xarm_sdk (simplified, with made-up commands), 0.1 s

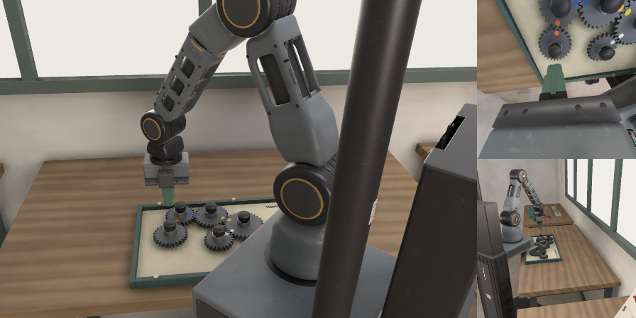R 402 20 136, 0 0 -100, -74 -67 0, 0. Base. Camera -186 577 710, 50 -70 -51, -81 -59 2
arm.set_servo_cartesian([401.8, 20.4, 136.2, -179.9, -0.1, -48.0])
arm.set_gripper_position(0)
base.move(0.0, 0.0, 0.0)

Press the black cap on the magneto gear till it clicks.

arm.set_servo_cartesian([392.7, 19.0, 187.1, -179.9, -0.1, -48.5])
arm.set_gripper_position(362)
